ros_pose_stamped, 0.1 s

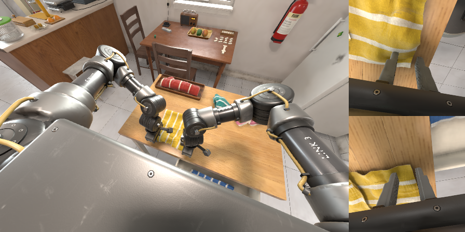R 321 25 871, 4 0 -100, -100 0 -4, 31. L 320 218 872, 4 0 -100, -100 0 -4, 31. Base. Camera 115 26 1520, 50 20 -84, 37 -93 0
right_pose: {position: {x: 0.3208, y: 0.0250, z: 0.8711}, orientation: {x: -0.708, y: 0.706, z: -0.014, w: 0.013}}
right_gripper: {position: 0.0309}
left_pose: {position: {x: 0.3201, y: 0.2183, z: 0.8717}, orientation: {x: -0.707, y: 0.707, z: -0.011, w: 0.014}}
left_gripper: {position: 0.0310}
base: {forward: 0.0000, left: 0.0000, turn_left: 0.000}

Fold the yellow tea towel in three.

right_pose: {position: {x: 0.3209, y: 0.0251, z: 0.8610}, orientation: {x: -0.708, y: 0.706, z: -0.014, w: 0.014}}
left_pose: {position: {x: 0.3200, y: 0.2216, z: 0.8616}, orientation: {x: -0.707, y: 0.706, z: -0.011, w: 0.015}}
